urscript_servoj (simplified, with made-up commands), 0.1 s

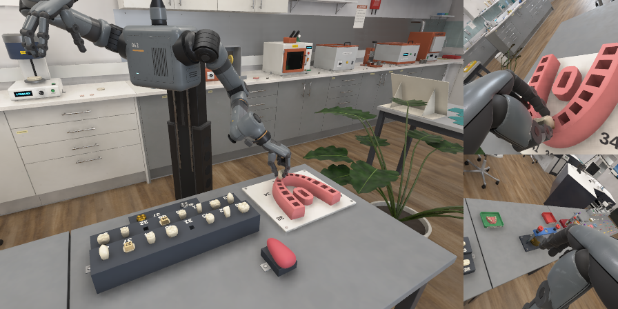R joints 106 40 -63 85 -104 94 -114, 536 67 513, 0 0 -100, 100 0 0, 96, tips 17 -13 122, 29 106 123, 6 107 125, -18 107 121. L joints -49 12 17 122 -18 -74 92, 143 577 67, 1 13 -99, 21 -97 -12, 3, tips 16 -33 124, 25 -59 125, 6 -45 64, -14 -43 57. Torso joints 802. Base. Camera 1012 770 571, -82 -37 -44, -42 91 1
right: servoj([1.8547, 0.7024, -1.0985, 1.4772, -1.8238, 1.6376, -1.9963])
right: rq_move(0)
right: set_thumb([0.017, -0.013, 0.122])
right: set_index([0.029, 0.106, 0.123])
right: set_middle([0.006, 0.107, 0.125])
right: set_ring([-0.018, 0.107, 0.121])
left: servoj([-0.8587, 0.2141, 0.3038, 2.1307, -0.3125, -1.2967, 1.6017])
left: rq_move(248)
left: set_thumb([0.016, -0.033, 0.124])
left: set_index([0.025, -0.059, 0.125])
left: set_middle([0.006, -0.045, 0.064])
left: set_ring([-0.014, -0.043, 0.057])
set_torso([0.802])
set_base([0.000, 0.000, 0.0000])

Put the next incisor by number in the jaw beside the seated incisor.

right: servoj([1.8551, 0.7012, -1.0989, 1.4769, -1.8241, 1.6377, -1.9958])
left: servoj([-0.8569, 0.2113, 0.3007, 2.1239, -0.3169, -1.2913, 1.6050])
left: rq_move(250)
left: set_thumb([0.016, -0.032, 0.124])
left: set_index([0.025, -0.060, 0.125])
set_base([0.000, 0.000, -0.0001])
